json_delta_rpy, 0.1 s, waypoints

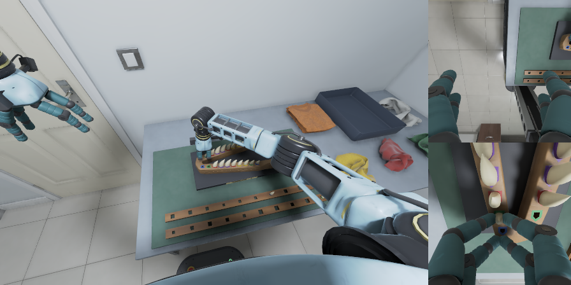R 535 -49 99, 0 7 -100, -100 -1 0, 5, tips 19 -11 130, 19 10 130, -19 6 131, -19 -5 131. L 469 302 430, 0 0 -100, 0 -100 0, 112, tips 19 66 131, 19 -66 131, -19 -66 131, -19 66 131. Base. Head -12 52. Camera 129 -15 712, 60 -13 -79, -21 -98 0

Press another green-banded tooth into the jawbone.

{"right": {"position": {"x": 0.6, "y": 0.3, "z": -0.4}, "rotation": {"roll": -0.1, "pitch": 0.0, "yaw": -0.3}, "grip": 0.08, "thumb": {"thumb_x": 0.0, "thumb_y": -0.9, "thumb_z": -0.2}, "index": {"index_x": 0.0, "index_y": 1.0, "index_z": -0.3}, "middle": {"middle_x": 0.0, "middle_y": 1.0, "middle_z": -0.3}, "ring": {"ring_x": 0.0, "ring_y": -1.0, "ring_z": -0.3}}, "left": {"position": {"x": -0.3, "y": 0.3, "z": -0.2}, "rotation": {"roll": 0.0, "pitch": -0.1, "yaw": 0.0}}, "base": {"forward": 0.2, "left": -0.1, "turn_left": 0.0}, "head": {"pan": -0.2, "tilt": -0.1}}
